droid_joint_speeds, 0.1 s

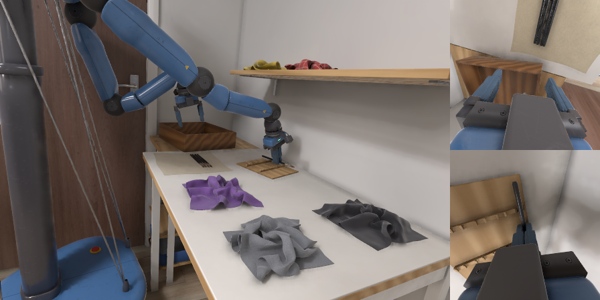R joints 7 48 32 7 -59 -107, 759 -277 28, 37 5 -93, 92 12 37, 7. L joints -27 14 114 -5 -114 -74, 489 29 148, 25 -4 -97, -96 14 -26, 94. Torso joints 629. Base. Camera -46 -1047 336, 55 80 -25, 83 -54 8

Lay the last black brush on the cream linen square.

[0.01, -0.15, 0.48, -0.02, -0.33, 0.03, 1.00, 0.00, 0.00, 0.00, 0.00, 0.00, 0.00, 0.00, 0.000, 0.000, 0.000, 0.00]
